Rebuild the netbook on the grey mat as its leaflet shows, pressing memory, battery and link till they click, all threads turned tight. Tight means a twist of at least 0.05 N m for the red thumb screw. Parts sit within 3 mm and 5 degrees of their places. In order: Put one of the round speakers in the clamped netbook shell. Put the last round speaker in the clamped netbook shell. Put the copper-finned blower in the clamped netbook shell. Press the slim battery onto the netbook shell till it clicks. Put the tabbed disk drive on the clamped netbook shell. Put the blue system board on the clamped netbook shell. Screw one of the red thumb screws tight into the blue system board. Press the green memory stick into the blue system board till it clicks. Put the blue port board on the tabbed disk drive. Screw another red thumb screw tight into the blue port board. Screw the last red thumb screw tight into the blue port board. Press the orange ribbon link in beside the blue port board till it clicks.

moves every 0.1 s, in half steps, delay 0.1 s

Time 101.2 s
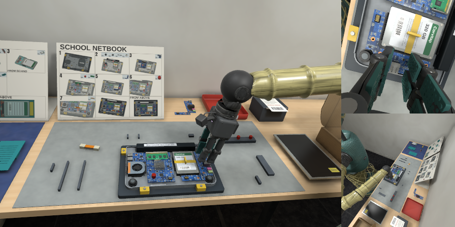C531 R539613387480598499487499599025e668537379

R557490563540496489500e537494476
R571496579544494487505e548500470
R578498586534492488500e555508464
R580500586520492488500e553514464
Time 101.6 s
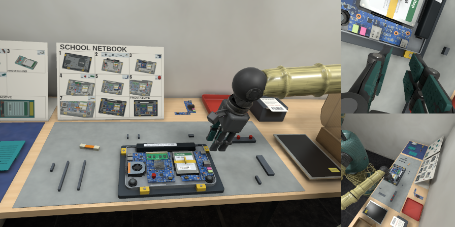C531 R551610400488596524483474595031e676535373

R580500588505490489500e549512466
R578502584493490489500e533512474
R570504573475492487500e511504491
R557508557464492485500e489498509
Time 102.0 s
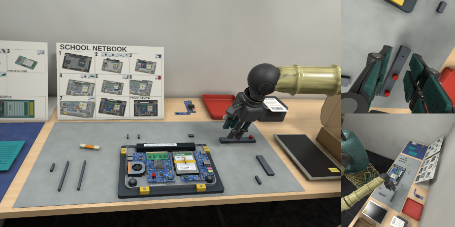C531 R568610418493596528473472592031e686538366

R536512537463494489500e478498517
R520516519471498492500e475498519
R507512507485500494500e486502512
R500506500e491500507
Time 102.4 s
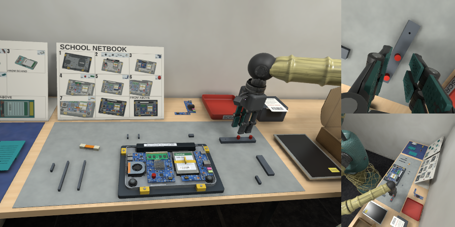C531 R578613426499600502468498595031e683538368

R496504498e498498502
Re498500502
hold
hold
